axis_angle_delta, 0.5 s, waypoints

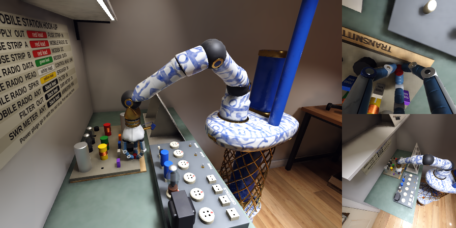R 593 -33 36, 0 -1 -100, 42 91 -1, 12, tips 0 -14 147, 12 7 146, -11 7 147. Base. Camera 756 566 497, -45 -80 -40, -88 48 3

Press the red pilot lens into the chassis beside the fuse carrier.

position: -1.3 0.3 2.9; rotation: -0.09 -0.22 0.97 1.0; gripper: 0.8; thumb: 0.0 2.1 -1.3; index: -2.4 -1.5 -1.8; middle: 2.3 -1.5 -1.8
base: 0.0 0.0 0.0
